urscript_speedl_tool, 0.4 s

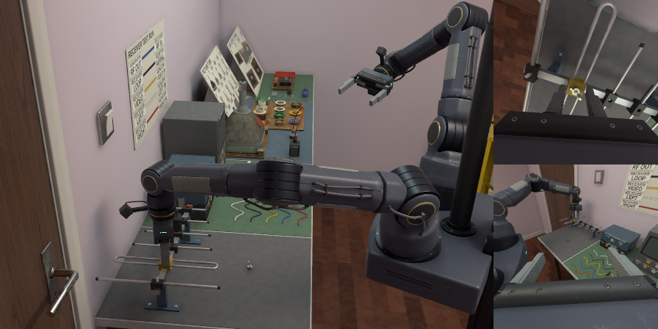R 355 600 1699, -69 28 -66, -71 -7 70, 110. L -201 840 1165, 0 100 -1, -16 1 99, 34. Base. Camera 958, 0 45 89, 100 -1 0

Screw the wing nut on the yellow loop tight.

speedl(in_tool([0.000, 0.000, 0.000, 0.00, 0.00, 0.00]), a=5) # right
rq_move(0) # right
speedl(in_tool([0.001, 0.001, 0.000, 0.00, -0.01, 0.00]), a=5) # left
rq_move(254) # left
set_base([0.000, 0.000, 0.000])
